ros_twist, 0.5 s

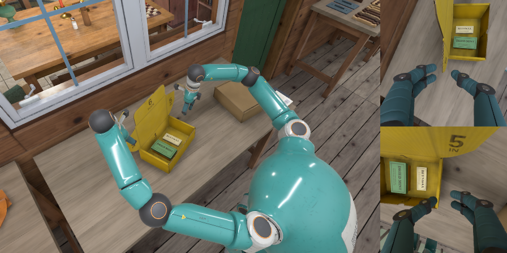R 584 -140 166, 14 3 -99, 18 -98 -1, 25, tips 0 -21 145, 12 21 146, -12 22 146. L 668 184 250, 15 -37 -92, -99 -7 -14, 28, tips 0 23 146, 12 -22 147, -12 -22 147. Base. Camera 204 521 1006, 29 -54 -79, -85 -52 4

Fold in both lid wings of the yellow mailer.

right_twist: {linear: {x: 0.010, y: -0.032, z: 0.053}, angular: {x: 0.04, y: -0.14, z: 0.66}}
right_gripper: {position: 0.027}
right_thumb: {thumb_x: 0.000, thumb_y: 0.000, thumb_z: 0.000}
right_index: {index_x: 0.000, index_y: 0.000, index_z: 0.000}
right_middle: {middle_x: 0.000, middle_y: 0.000, middle_z: 0.000}
left_twist: {linear: {x: 0.000, y: 0.001, z: 0.001}, angular: {x: 0.00, y: 0.01, z: -0.01}}
left_gripper: {position: 0.028}
left_thumb: {thumb_x: 0.000, thumb_y: 0.000, thumb_z: 0.000}
left_index: {index_x: 0.000, index_y: 0.000, index_z: 0.000}
left_middle: {middle_x: 0.000, middle_y: 0.000, middle_z: 0.000}
cmd_vel: {linear: {x: 0.000, y: 0.000}, angular: {z: 0.000}}
